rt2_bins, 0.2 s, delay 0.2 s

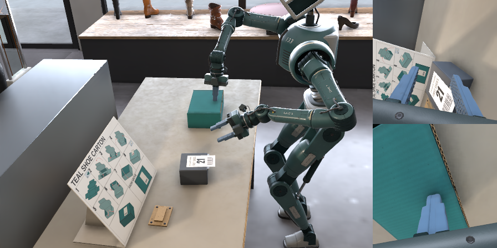R 460 -2 100, 9 19 -98, -97 22 -4, 0. L 445 398 145, 90 1 -43, -43 0 -90, 52. Base. Camera 398 1821 1060, 10 -85 -52, -99 -8 -7

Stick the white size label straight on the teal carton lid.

0 128 128 128 128 128 128 254 119 152 111 128 123 129 135 128 128 128
